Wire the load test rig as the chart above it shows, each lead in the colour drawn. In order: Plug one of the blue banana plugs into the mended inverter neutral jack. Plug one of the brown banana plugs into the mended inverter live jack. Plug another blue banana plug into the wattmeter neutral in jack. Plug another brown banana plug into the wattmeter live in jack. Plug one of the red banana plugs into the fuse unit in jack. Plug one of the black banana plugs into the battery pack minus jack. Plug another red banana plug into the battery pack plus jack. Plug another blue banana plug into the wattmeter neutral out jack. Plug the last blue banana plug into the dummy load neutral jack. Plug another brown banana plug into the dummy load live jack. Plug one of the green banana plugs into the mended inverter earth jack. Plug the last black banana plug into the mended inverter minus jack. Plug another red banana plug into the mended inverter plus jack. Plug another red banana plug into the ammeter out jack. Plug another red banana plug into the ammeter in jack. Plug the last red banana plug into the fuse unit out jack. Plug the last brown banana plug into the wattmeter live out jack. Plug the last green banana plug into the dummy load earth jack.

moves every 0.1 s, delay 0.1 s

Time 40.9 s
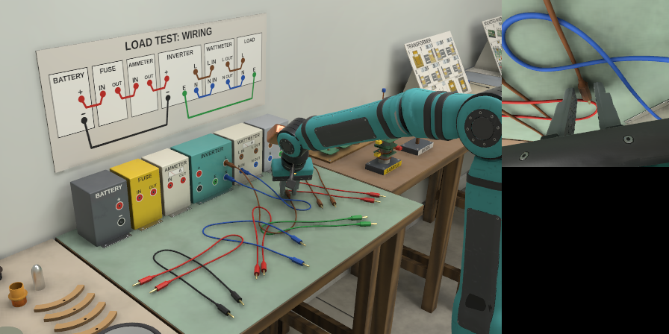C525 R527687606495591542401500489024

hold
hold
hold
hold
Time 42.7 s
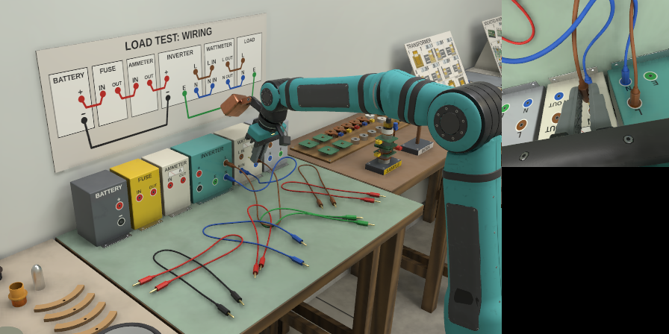C525 R503666617474593526430500429011

hold
R500500500
hold
hold
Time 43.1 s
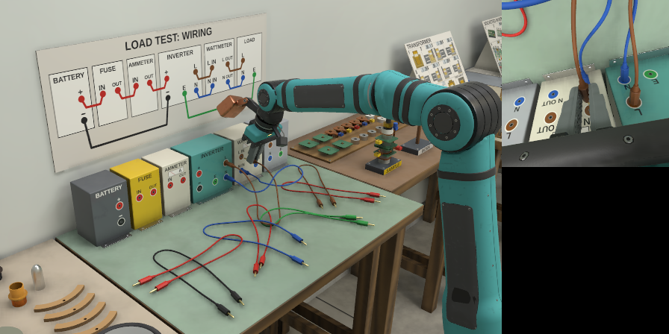C525 R501667619473593526431500428011

hold
hold
hold
R499498501502500501500
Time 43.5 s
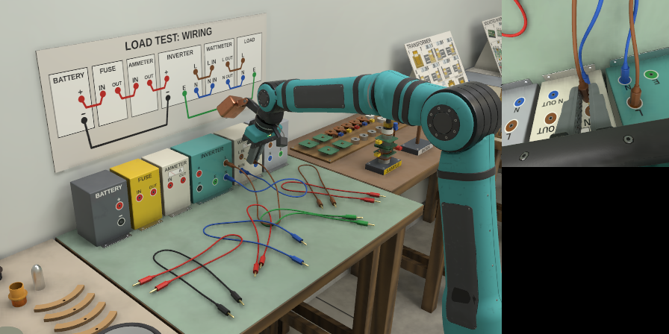C525 R501667619473593526431500428011

R497498503503500503500
R495497505504500504500
R494497505
R494498505
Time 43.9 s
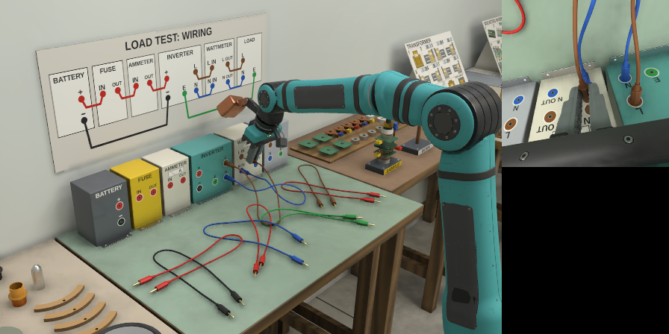C525 R500667620471592528431500428011

R494498505
R494499505
R495498505
R495498505
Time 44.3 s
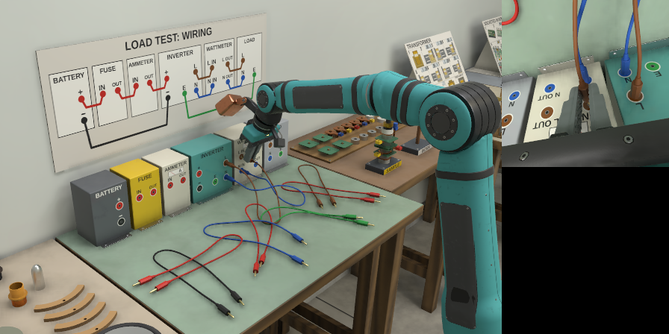C525 R498667622469591529431500427011

R494498506
R493499506
R493499506
R493499506
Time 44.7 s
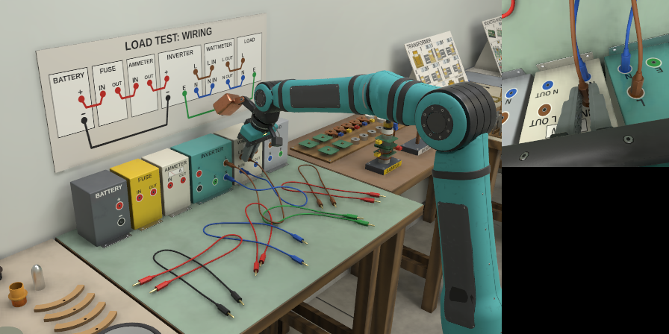C525 R497667623470591528431500427011

R492499507
R491499508
R492499508
R490499509
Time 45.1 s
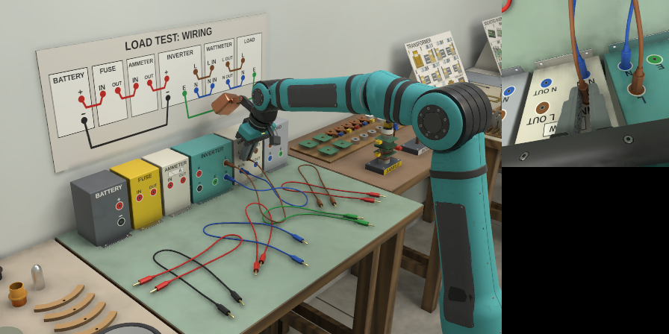C525 R496667624470591528431500428011

R500499499501500501500
R500499499502500502500
hold
hold
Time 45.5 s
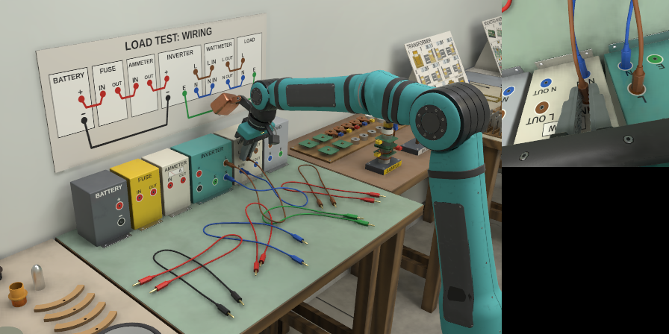C525 R495667624471592527431500428011

hold
hold
R501498498500500500500
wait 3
R501498499
hold
hold
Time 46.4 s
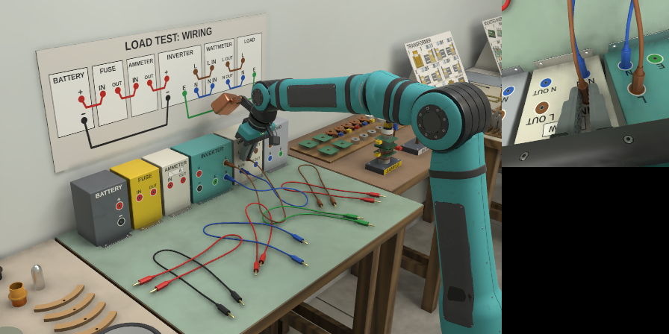C525 R495667624470591528431499428011

hold
R501498498500500500513
hold
hold
hold
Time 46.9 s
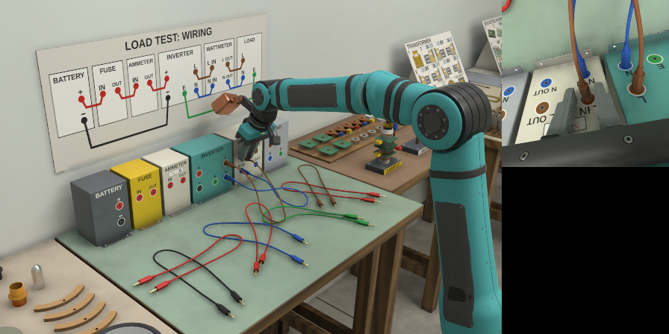C525 R496667624470591528431499428024

R501497498501500500500
R506487492502500501500
R511475482502498501500
R506471462502492501500
R496475442501485501500
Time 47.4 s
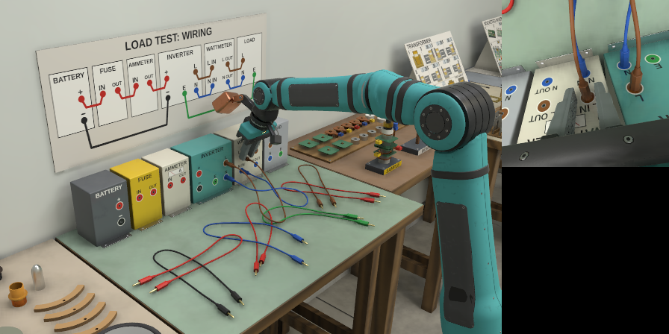C525 R497665623470591529431500427024

R480486427500478500500
R469497420499474500500
R462505418499471499500
R460509416499470499500
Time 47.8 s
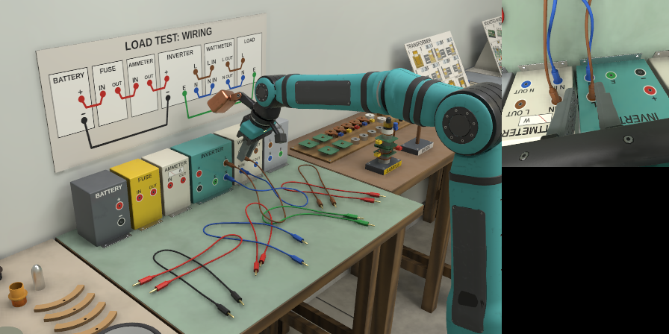C525 R493659604465591523446500416024

R459510416499469499500
R459510415499469500500
R458509415499469500500
R458510415499469500500
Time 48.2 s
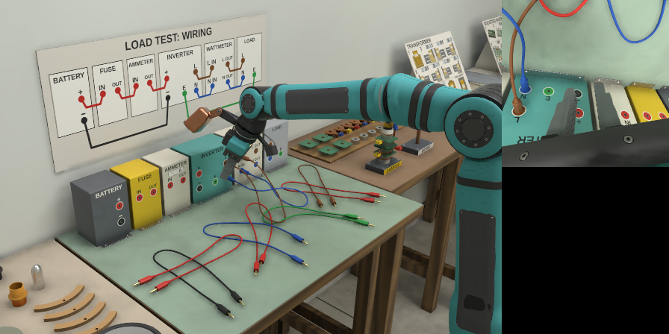C525 R481662579460591511474501403024

R458511416499469500500
R459511416499469500500
R459511416499469501500
R459511416499470501500
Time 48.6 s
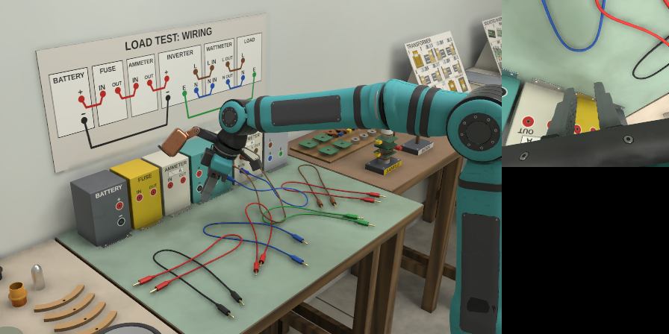C525 R469666554459591498506501400024

R459512416499470501500
R460513416498471501500
R460515417498473501500
R461517419498475501500
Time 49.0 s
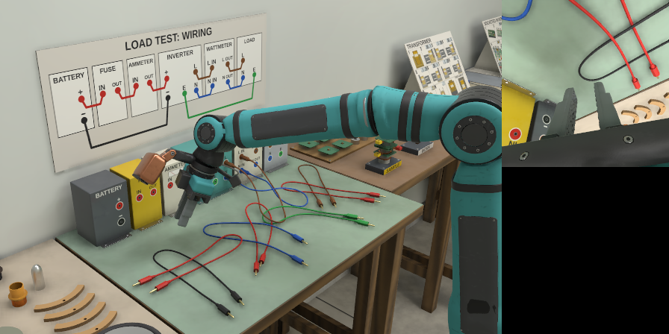C525 R456669529462591486537501407024

R465519427499480500500
R470518438499484500500
R480514458
R489508476
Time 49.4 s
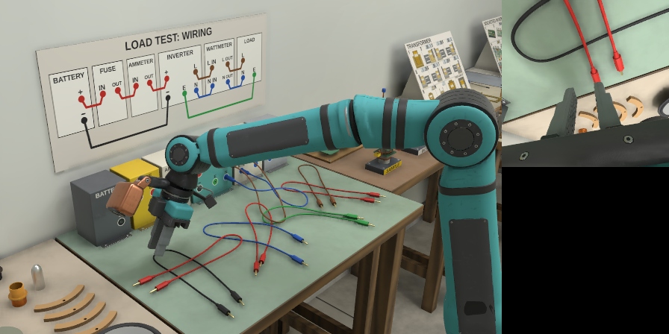C525 R446675506466591476557500418024

hold
hold
R500499499
hold
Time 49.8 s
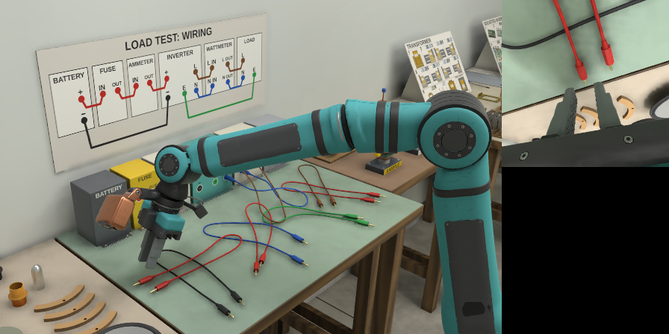C525 R443677500467591474561500421024

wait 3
R501499501
hold
hold
R500510501501499499500
R499520501502499498500
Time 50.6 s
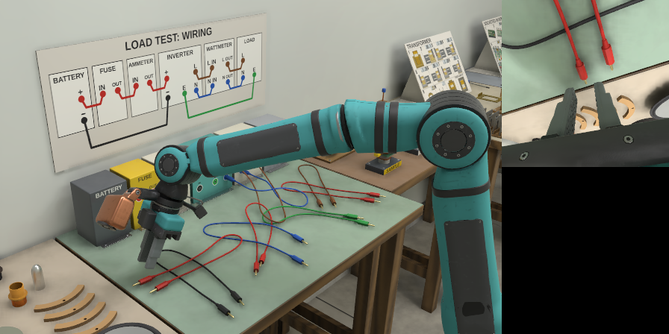C525 R442677500467591474561499421024

R498529501
R499530500502499499500
R500522500
hold
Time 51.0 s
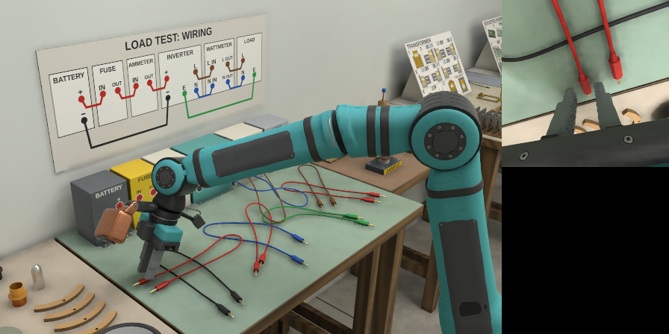C525 R442685500469592476562500421024

hold
R501500500500500500476
hold
hold
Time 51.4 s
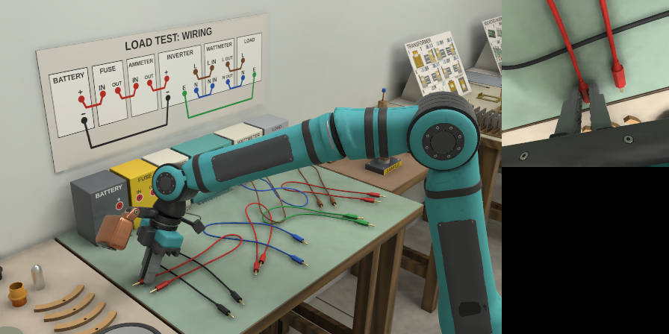C525 R442688500469592476562500421011

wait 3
R501481503500502500500
R501464508500506500500
R500454522500519501500
R501456536500532501500
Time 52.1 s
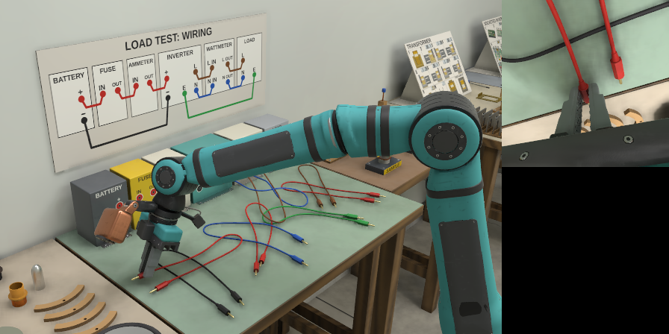C525 R442682502469592477559500420011

R500466549500543501500
R501476555500548501500
R501482558501550501500
R502485559501551501500
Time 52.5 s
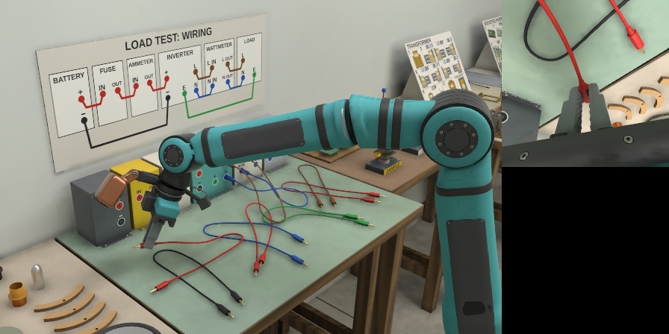C525 R441672515462592491521499402011

R502486559501552502500
R503487560501552502500
R500488561502552503500
R497489562502549502500
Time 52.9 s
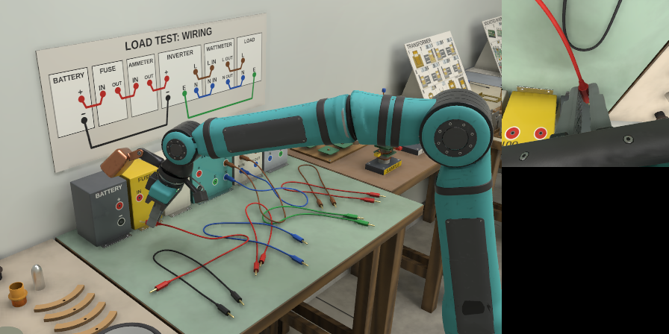C525 R442669533462591512468499405011

R489494558502538502500
R482499550502526501500
R484501534
hold
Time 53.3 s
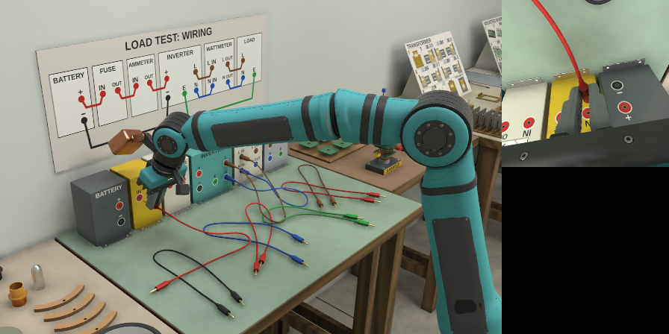C525 R438667550468591528434499425011

R496499507
hold
hold
R500499500500501500500
hold
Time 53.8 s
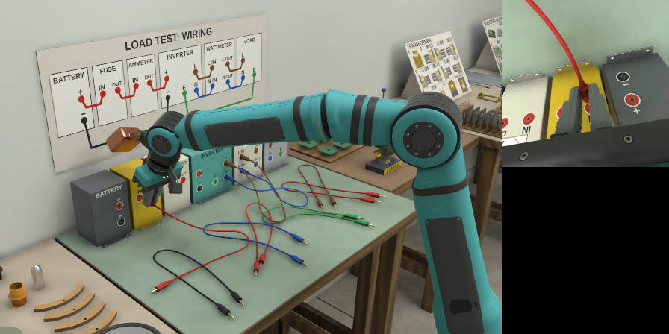C525 R436667553469590529432500427011

R501499500
hold
hold
R499499501
R498498502
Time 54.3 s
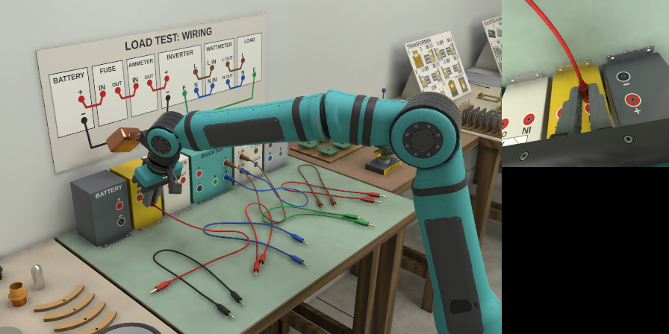C525 R436667553469590530431500428011

R496499504
R495498505
R495498505
R495498505
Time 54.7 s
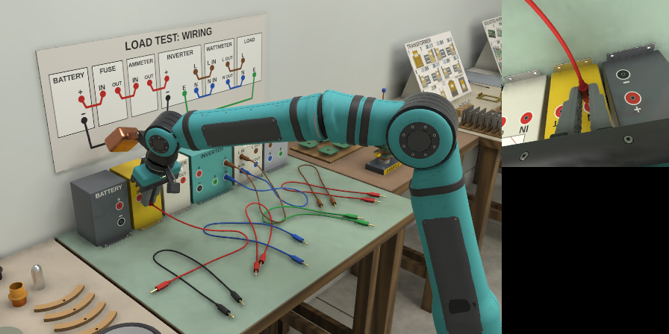C525 R435667554469590530431500428011

R495499505
R495499506
R495499506
R494499507
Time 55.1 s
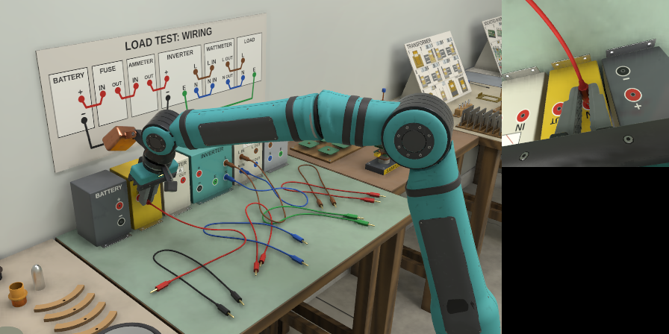C525 R433667556470591529431500428011

R494499507
R493499507
R493499508
R492499509
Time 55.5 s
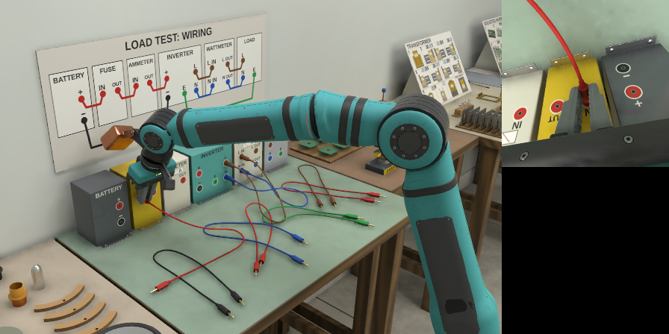C525 R432667557470591529431500428011

R492499509
R491499510
R501499500501500501500
R501499500
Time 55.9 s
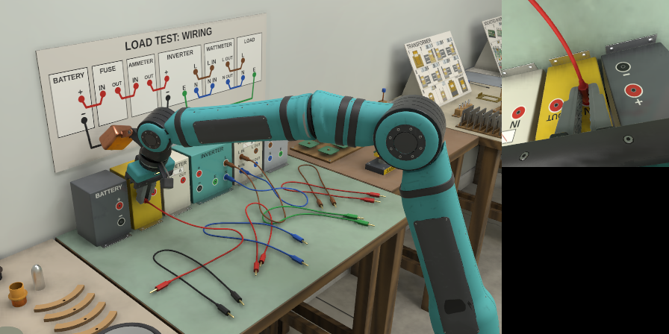C525 R432667557472592528431501428011

R501499500
hold
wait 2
R501498500500500500500
hold
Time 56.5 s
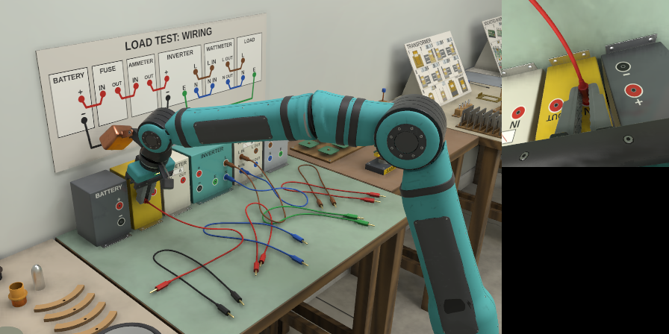C525 R432667557471591528431500428011

hold
hold
R502498500500500500513
hold
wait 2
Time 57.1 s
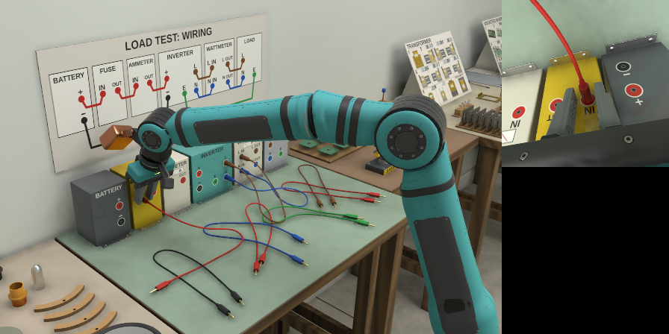C525 R432667557471591528431500428024

R502497498501500501500
R509487491502498502500
R518476482502495502500
R527474470501483502500
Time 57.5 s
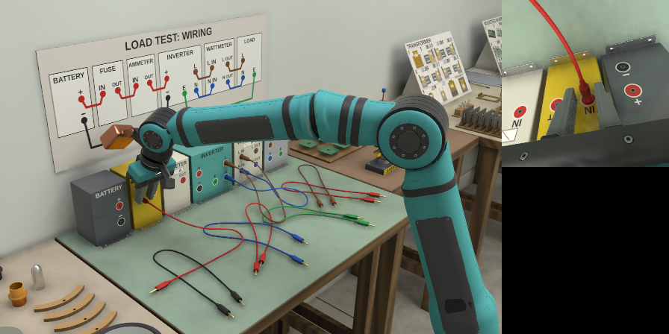C525 R433666556470591529432501427024

R533479463500470501500
R533490460500459500500
R532499460499453499500
R530504461499450498500
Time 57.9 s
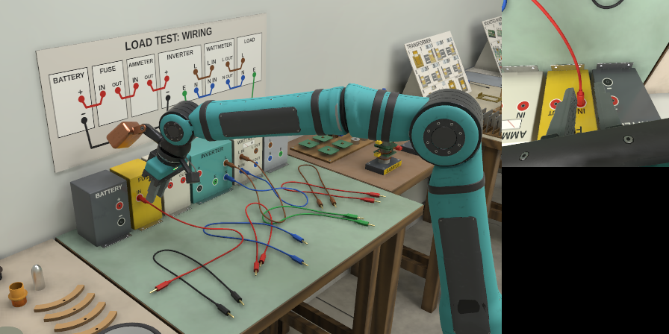C525 R442660546462590520456501410024

R529506461499449497500
R529506461499449497500
R530506461499449497500
R531506461499449497500
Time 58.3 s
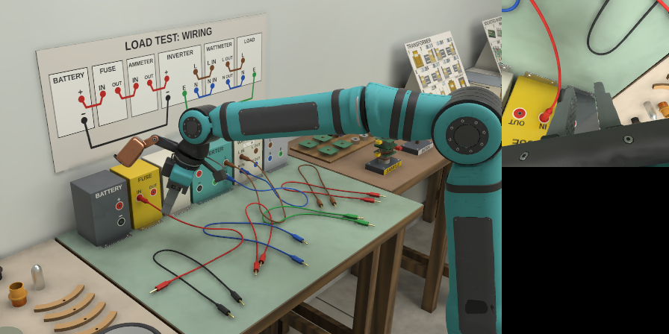C525 R451662534460592498507501400024

R531507462500449498500
R532508462499449499500
R532508462498448500500
R533508462497449501500
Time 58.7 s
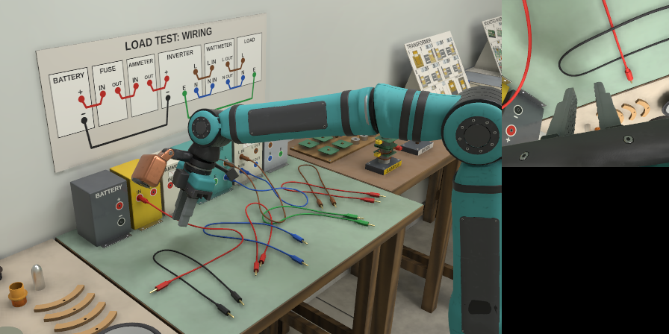C525 R460665523468593479557501418024

R533509463495449502500
R533509463493449503500
R533510464492449503500
R534511464490449502500
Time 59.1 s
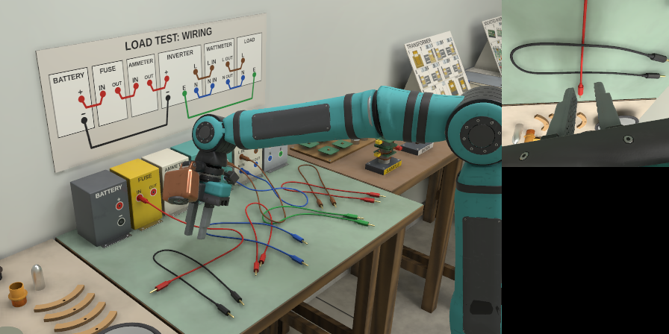C525 R470668512482591462591501458024

R536512463490450501500
R539513459490450499500
R542515456491451498500
R543517454492455497500
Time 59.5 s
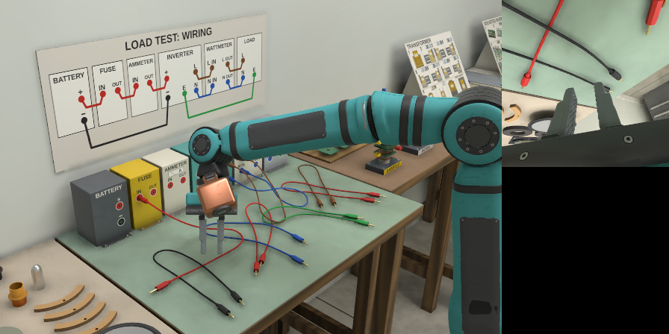C525 R480672500504586450600501509024

R541516458494462497500
R530512469496474498500
R518506483498485499500
hold
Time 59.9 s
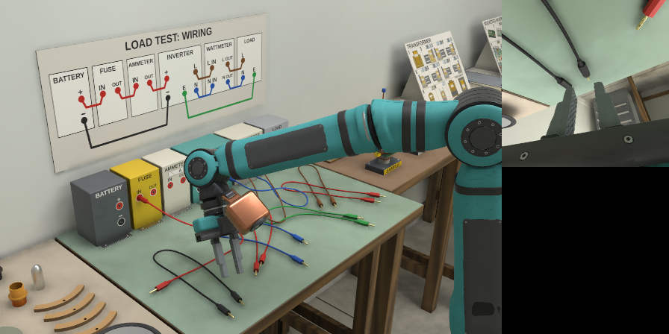C525 R492676488525583450589501546024

R503500498
R502500499500499499500
hold
R501501499
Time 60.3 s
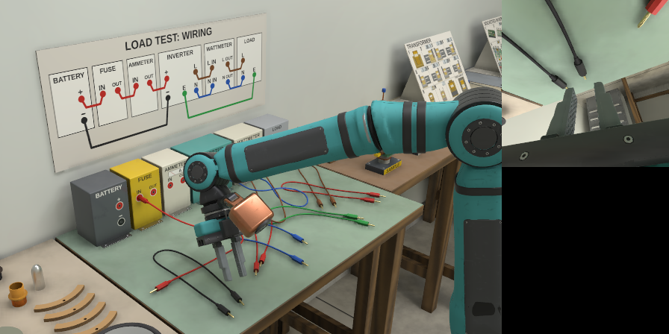C525 R493677487527583451587501549024

R501509496500498500500
R502519494500496500500
R502528493500495500500
R502530495
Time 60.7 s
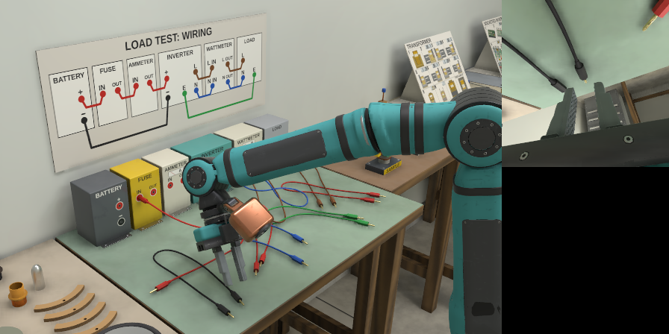C525 R493680486528583451586500551024

R501523498
hold
hold
R501500500500500500476
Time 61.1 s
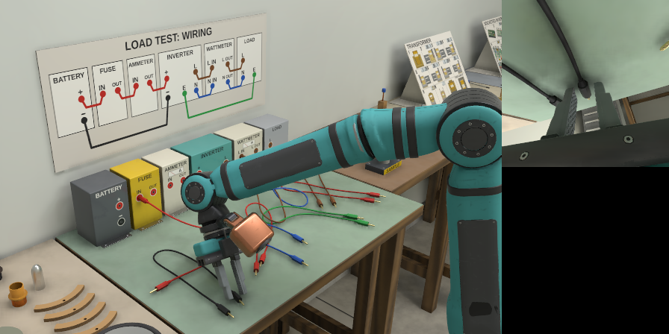C525 R493687485530583452585500553024

hold
R501499500
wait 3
R500482500500501501500
R498465502500504501500
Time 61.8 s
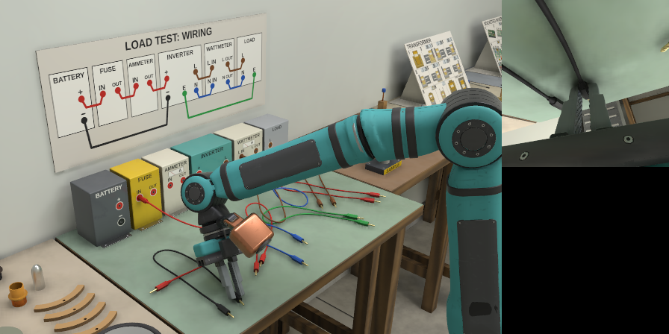C525 R493687485530583452585500553011

R490454508501515501500
R480455515502528501500
R471468522503539501500
R465480525505545501500
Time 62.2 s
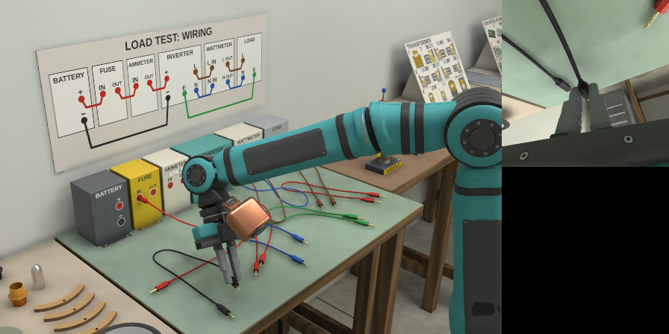C525 R490677487524583450590500543011

R464490527506548501500
R462495528508549501500
R462497529509550500500
R462497529509550499500
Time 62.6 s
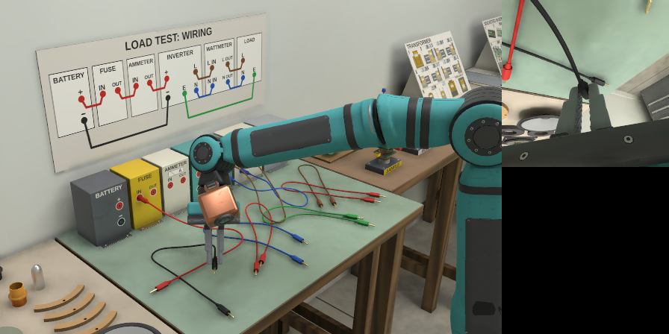C525 R480672495499586449600499496011

R462497530508550499500
R462498531506550498500
R462498531504550499500
R462499532502550500500
